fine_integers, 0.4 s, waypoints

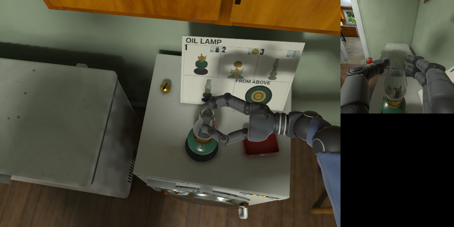R 817 -220 337, -13 97 -18, 99 13 -1, 39, tips 0 -32 176, 15 28 178, -15 31 178. Camera 541 -243 1113, 31 16 -94, 30 -95 -6
81685,-22034,33702,-12368,-14050,-10195,3889,0,-3152,17642,1517,2848,17785,-1517,3125,17826

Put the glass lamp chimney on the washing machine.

81618,-22125,37309,-12404,-13993,-10287,2396,0,-1878,17296,1517,1984,17594,-1517,2055,17553
